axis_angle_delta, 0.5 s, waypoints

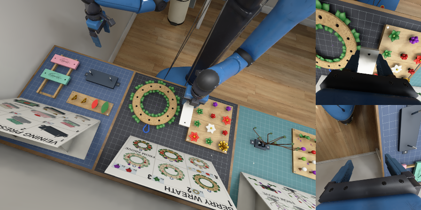R 529 -313 127, 0 0 -100, 82 58 0, 94. L 377 227 98, 0 1 -100, -60 80 1, 50. Base. Camera 698 299 758, -27 -22 -94, -80 60 9

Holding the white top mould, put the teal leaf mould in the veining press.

right position: 0.0 0.0 0.0
left position: 1.0 -3.8 -0.1; rotation: -0.91 -0.40 0.04 0.5; gripper: 4.0
base: 0.0 0.0 0.0
